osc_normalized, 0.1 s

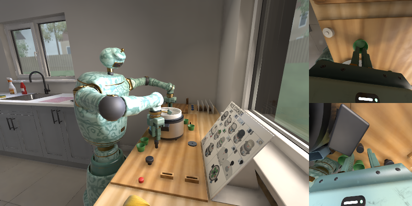R 438 -143 85, 0 0 -100, 71 -71 0, 40. L 438 433 76, 0 0 -100, 97 -26 0, 9. Base. Camera 615 -840 457, -24 94 -24, 97 24 -3

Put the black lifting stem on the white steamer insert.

[0.002, -0.001, -0.043, 0.000, 0.000, 0.000, 0.27, 0.000, 0.000, 0.000, 0.000, 0.000, 0.000, 0.83, 0.000, 0.000, 0.000]
